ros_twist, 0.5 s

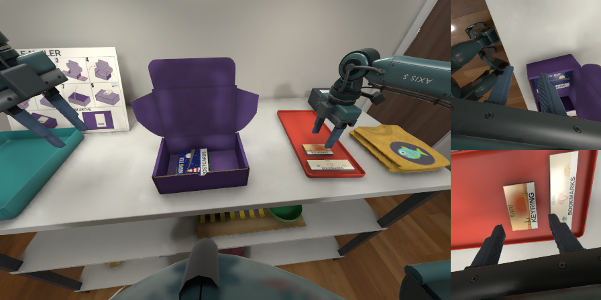R 493 -355 872, 0 1 -100, -100 -1 0, 64. L 393 256 1007, 2 -20 -98, 90 -43 10, 37. Base. Head -6 42. Camera 112 -9 1191, 74 -8 -67, -10 -99 0

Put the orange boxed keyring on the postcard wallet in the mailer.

right_twist: {linear: {x: 0.003, y: -0.018, z: -0.005}, angular: {x: 0.01, y: -0.01, z: -0.17}}
right_gripper: {position: 0.061}
left_twist: {linear: {x: 0.000, y: 0.000, z: 0.000}, angular: {x: 0.00, y: 0.00, z: 0.00}}
left_gripper: {position: 0.037}
cmd_vel: {linear: {x: 0.000, y: 0.000}, angular: {z: 0.000}}
head: {pan: 0.00, tilt: 0.00}
